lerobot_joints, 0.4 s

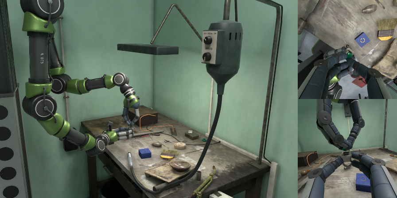R joints -22 -13 62 143 -51 -65, 464 -42 147, 98 17 8, 17 -98 -2, 16, tips 0 -17 145, 12 16 146, -12 16 146. L joints -30 4 97 17 -66 160, 467 -43 190, -6 -3 -100, 65 -76 -2, 0, tips 0 7 144, 12 -9 146, -12 -4 145. Torso joints 762. Base. Camera 83 -1252 645, 36 90 -25, 93 -37 1
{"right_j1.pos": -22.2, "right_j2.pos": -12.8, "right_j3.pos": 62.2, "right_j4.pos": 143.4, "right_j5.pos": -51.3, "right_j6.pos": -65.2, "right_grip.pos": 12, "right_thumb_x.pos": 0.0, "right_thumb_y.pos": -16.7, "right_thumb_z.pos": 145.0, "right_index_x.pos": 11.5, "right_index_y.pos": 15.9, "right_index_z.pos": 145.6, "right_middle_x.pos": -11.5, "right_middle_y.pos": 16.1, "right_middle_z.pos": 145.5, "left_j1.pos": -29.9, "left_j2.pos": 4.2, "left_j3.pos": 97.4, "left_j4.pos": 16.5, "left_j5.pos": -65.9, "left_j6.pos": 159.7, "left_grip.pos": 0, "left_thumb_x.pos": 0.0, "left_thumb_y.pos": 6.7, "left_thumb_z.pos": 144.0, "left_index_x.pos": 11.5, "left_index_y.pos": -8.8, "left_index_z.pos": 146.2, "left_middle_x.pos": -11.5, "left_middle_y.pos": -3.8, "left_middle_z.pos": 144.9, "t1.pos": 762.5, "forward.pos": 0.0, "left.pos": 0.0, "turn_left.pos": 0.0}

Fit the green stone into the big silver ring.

{"right_j1.pos": -22.2, "right_j2.pos": -12.8, "right_j3.pos": 62.1, "right_j4.pos": 143.4, "right_j5.pos": -51.3, "right_j6.pos": -65.3, "right_grip.pos": 0, "right_thumb_x.pos": 0.0, "right_thumb_y.pos": 13.3, "right_thumb_z.pos": 129.1, "right_index_x.pos": 11.5, "right_index_y.pos": -11.1, "right_index_z.pos": 131.5, "right_middle_x.pos": -11.5, "right_middle_y.pos": -6.8, "right_middle_z.pos": 135.0, "left_j1.pos": -30.0, "left_j2.pos": 4.2, "left_j3.pos": 96.9, "left_j4.pos": 16.6, "left_j5.pos": -65.4, "left_j6.pos": 159.6, "left_grip.pos": 0, "left_thumb_x.pos": 0.0, "left_thumb_y.pos": 2.9, "left_thumb_z.pos": 142.5, "left_index_x.pos": 11.5, "left_index_y.pos": -3.5, "left_index_z.pos": 144.1, "left_middle_x.pos": -11.5, "left_middle_y.pos": -2.5, "left_middle_z.pos": 143.9, "t1.pos": 762.5, "forward.pos": 0.0, "left.pos": 0.0, "turn_left.pos": 0.0}
